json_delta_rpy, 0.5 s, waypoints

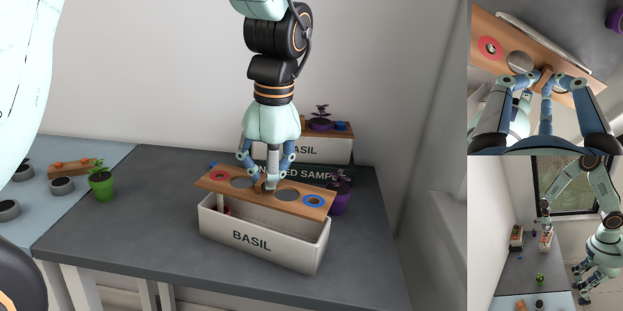R 403 -142 939, 1 3 -100, -26 -97 -3, 7, tips 0 -16 146, 5 7 143, -6 7 143. Base. Camera -95 -202 1261, 86 20 -48, 23 -97 -1

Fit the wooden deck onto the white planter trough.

{"arm": {"position": {"x": 0.6, "y": -0.5, "z": -33.6}, "rotation": {"roll": 0.6, "pitch": -0.1, "yaw": -0.1}, "grip": 0.00, "thumb": {"thumb_x": 0.0, "thumb_y": 16.9, "thumb_z": -8.9}, "index": {"index_x": -11.9, "index_y": -11.0, "index_z": -9.0}, "middle": {"middle_x": 12.0, "middle_y": -10.0, "middle_z": -9.0}}}
